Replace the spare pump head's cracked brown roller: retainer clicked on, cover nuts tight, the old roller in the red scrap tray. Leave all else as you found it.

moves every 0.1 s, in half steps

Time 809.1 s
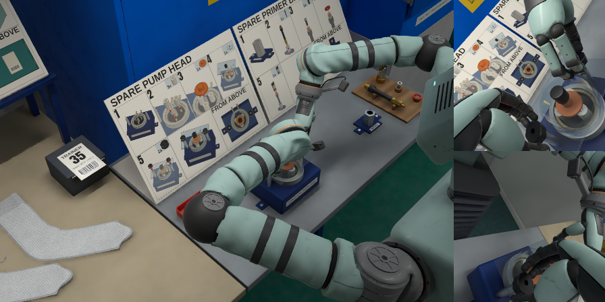C546 R541760509500600500468500405031t513518604i520561605m505562605e620716538 L519760488501600500553499415030t513482605i520440606m505439605e487705406

R501496497498418501500i500495500m500490500 L502496499501418504500i500507500m500505500
R501496497498454501500t500504500i500495500m500496500 L501496497500454504500t500495500i500506500m500505500
Rt500503500i500496500m500501500e485514495 Lt500495500i500501500m500499500
Rt500501500 L501496497498500501500t501488497i499508498m500505498
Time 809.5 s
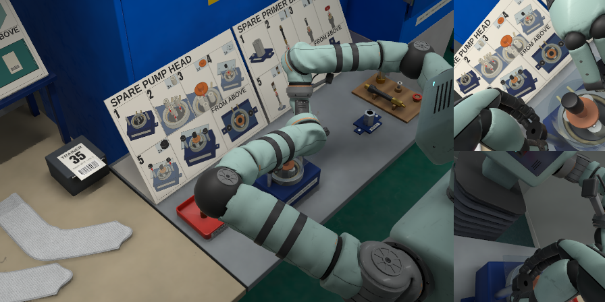C546 R541760509500600499497499400023t513521604i520556605m505557605e611719535 L519760488500600500575500434023t512478605i521443606m505442606e492698414

R501496497502510499500t502519494i498491497m500489496 L501496497500512500500t504470487i497518493m499515493
R501496497502542499500t504534485i497484494m499481492 L501496497501542502500t507458474i496527488m499523488
R501498497500574500500t503530486i498486494m499484493 L501496497500574500500t506460476i496525489m499520490
R501496497500594500500t504534483i498483493m499483492 L501496497500594500500t506461477i497526489
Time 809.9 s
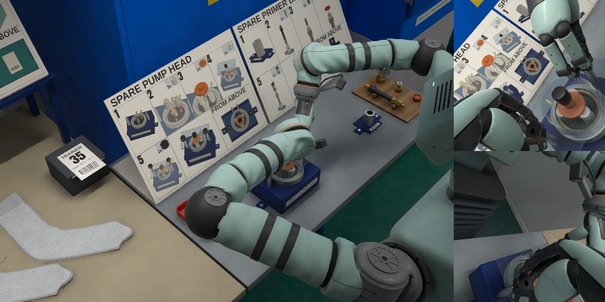C546 R541760509501600500458500409018t514524604i520554605m504555605e618719538 L519760488500600499543499410018t513475604i517443606m502446604e487704408

R501496497501606502500t504537480i497481492m500480491 L501496497500604500500t505462478m503517492
R502496499501608502500t504539476i496480491m501479489 L501496497500608500500t504464481i499525490m502517492
R503496501499606503500t503541474i496479490 L502496499500608500500t503469485i499521493m501515494
R503496501499606503500t500537478i499479491m505483491 L504496499500606500500t502474489i499518494m500513495
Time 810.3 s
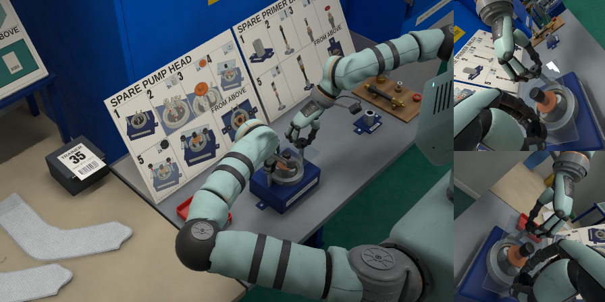C546 R541760509501600500408501460014t519526603i519555605m499552604e631710540 L519760488499600500472499404018t512475604i521444606m505444605e483714398

R503496501500606500500t497534481m505484492 L504496499499606498500t503479492i498515495m499511496
R500496500500608500500t496530484i494485494e467446483 L502498499499608498500t503484495i498512496m500508497
R502496506500608500500t497520491i499489496m499486494 L502498499500608500500t502490497i498508498m501505498
R505494509500608500500t499505499i503496499m501496499 L504496500499608503500t500497499i499503499m500502499
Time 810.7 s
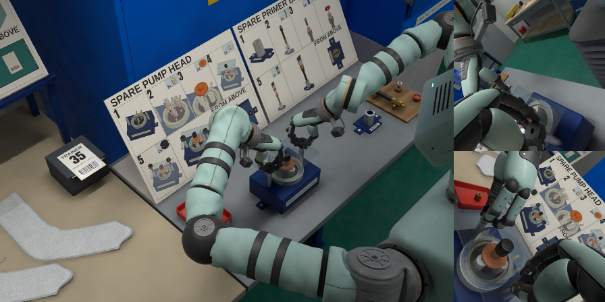C546 R540761508500600498413501549014t520528603i519553604m503556605e625699536 L519760488500600500406501465020t510475604i521443606m505443605e485723408

R507494506502598499500t500499500i502501500m502501500 L506496500499598503500t500501500i499500500m500501500
R508494503504556499500t499499500i501502500m501501500 L506496500501554502500t500501500i500499500m500499500
R507496502504506499500t498499500i501502500m501502500 L506496498499504503500t500501500i500498500m500498500
R507496502502452499500t498499500i501502500m500502500 L506496498499450503500t500501500i500498500m500497500
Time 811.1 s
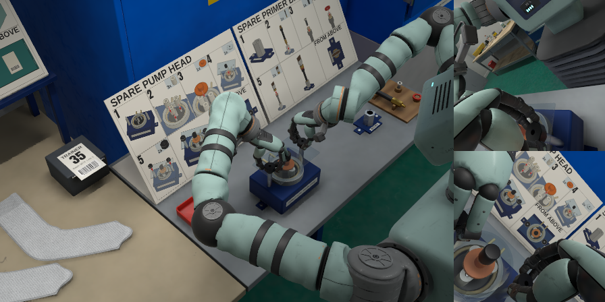C546 R540760508499600499433500574019t521525603i521556605m505559606e616692531 L519760488500600501400500496024t510478604i521442606m504442605e489724418

R507498502499410498500t496493500i500506500m500506500 L504498499498408501500t501506500i500495500m500494500e471494432
R505498502500394500500t493491501i499507501 L502498499500394500500t502507500
R503498501501392502500t493492501m501502500 L502496499502392499500t502505500i499497499m501498500
R503498501500394500500t496496501i499502500m501499500 L501496497502394499500t501501500
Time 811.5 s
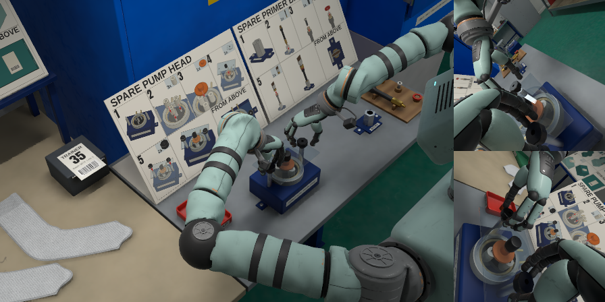C546 R541760509501600500400501499034t514517604i520563606m505564606e630703538 L519760488499600499438499422035t512485604i520438606m505437605e484720403

R501498502500394500500 L501496497502396499500t501499500
R498498501499394503500t499500500 L501498497502394499500
R500498500498392501500 L504496499504394499500
R502498499498390501500 L504494500504394500500i500501500
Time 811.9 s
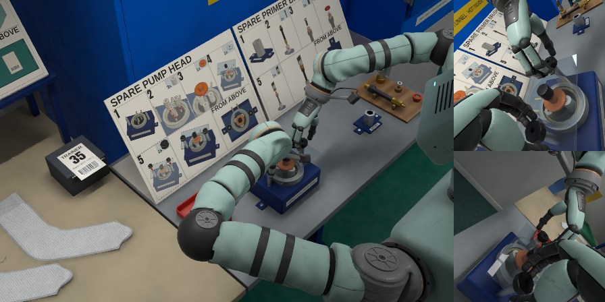C546 R541760509501600501432501427034t513516604i520562605m505562606e628714540 L519761488501600499513499401034t512484604i520437605m505437605e484709400

R501496497498392501500t500503500i500498500m500497500 L502494499503392501500t500497500i500502500m500503500
R500496496498400501500t500508500i500492500m500494500 L502494499503400501500t500495500i500508500m500505500
R500496496498414501500t500505500i500491500 L502494499501416502500t500495500i500505500m500505500
R500496496498448501500t500504500i500496500m500494500 L504494499501450502500t500496500i500505500m500505500
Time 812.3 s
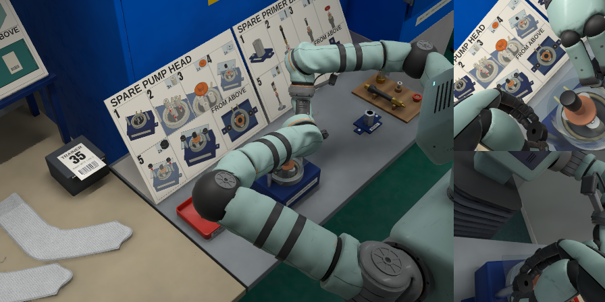C546 R541760509500600500489500401024t513521604i520557605m505558606e613720536 L519760488501600500570499429025t513480604i520442605m505442605e491698413

R501496497500482500500t500499500i499500500m500498499 L503496497501482502500t500496500i500499500m500505500
Rt502520494i499491497m500490496 L503496497501496502500t501492498i499504499m500504498
Rt504538482i498481493m499482491 Lt503472489i498515495m499513494
Rt507547469i497474488m499475486 Lt506458475i497524490m499521488
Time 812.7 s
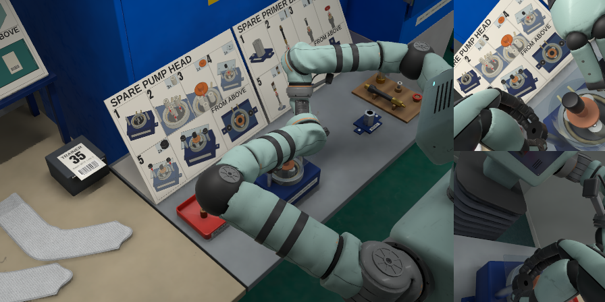C546 R541760509500600500497500400019t513524604i521554605m505556605e611720535 L519760488500600500575500434019t512476604i520444605m505445605e493697415

Rt507545470i496476489 Lt508455470i496526488m499523487
R502496495t507545470i496475489m500474486 Lt509455469i495527487m500523487
Rt506543472i497476489m501476487 L502496499500502500500t509457471i493526488m502522488
R500496496500502500500t505540476i497478491m501479489 L503496501500504500500t509460476i494523490m500520490
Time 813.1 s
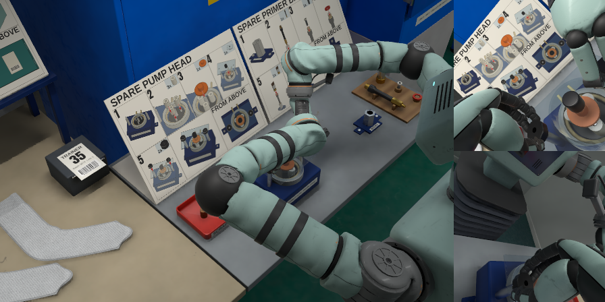C546 R541760509500600500497500400018t514525604i519555605m504555605e611720535 L519760488500600500575500434016t510474604i521445605m504446604e492697414

R501496497500522500500t503536481i498481493m501482491e513494506 L504496500500522500500t508465481i495520492m500517492
R501496497500556500500t500530486i500484495m499485494 L504496499500556500500t508471487i498517495m500514494
R501498497500584500500t498526489i502486496m498487495 L504498499499584498500t507476491i500514496m499512495
R502498499500600500500t496521492i500489496m500490496 L504498499499600498500t506481493i498512496m499510496
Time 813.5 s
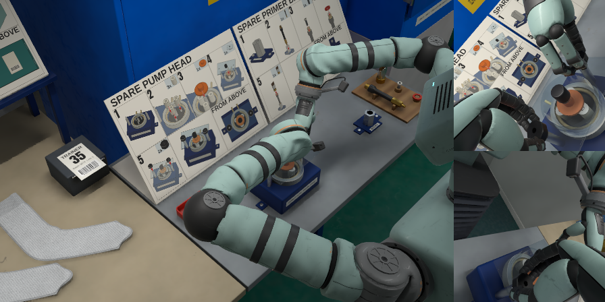C546 R541760509501600500450501413018t516524604i520554605m505555605e620718538 L519760488500600499536500407018t511475604i520444606m505445605e487704406

R502498499501606502500t496520493i499491497m500491496 L504498499500606500500t506486495i498510497m500507497
R503498501499606503500t496518494i499493498m500491497e552444501 L504498499500608500500t505487496i499509497
R503496501499604503500t497522492i499491497m500489496 L504498500499608498500t504482494i499514496m501509496
R503496501500604500500t499527489i498488496m500486494 L506498498499604498500t505472488i498519493m500514494
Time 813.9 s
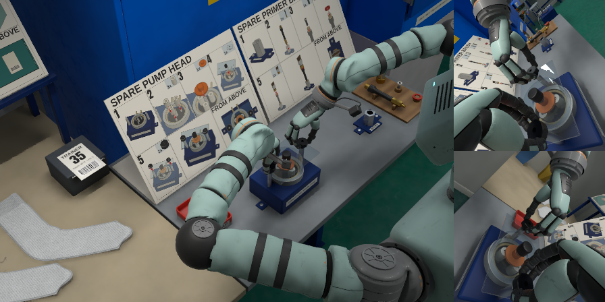C546 R541760508500600500405500467019t514524604i520554605m505556605e631706539 L519760488499600499465499406019t513476604i520443605m505445605e483713399

R503498501500604500500t500529487i498487495m500484493 L506498498499604498500t506464481i497523491m500518491
R504498500500606500500t501531486i497486495m499483493 L506498498499606498500
R504496500502608499500t500518494i498492498m499490497 L507498495499608498500t504479492i497513496m499511496
R504496500502608499500t500501500i500499500m499499500 L506496493498610501500t503498500i498500500m497502500
